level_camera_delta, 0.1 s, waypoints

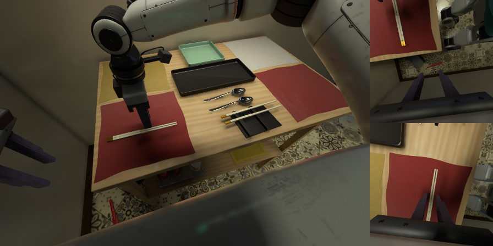R -123 367 274, -1 100 -1, 29 0 -96, 28. L -339 344 105, 0 100 0, 29 0 -96, 49. Base. Head -17 54. Camera 422, 0 81 58, 100 0 0

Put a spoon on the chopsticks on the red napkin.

R558497521500500500500 L500500500500501500500 B500500500 E499499
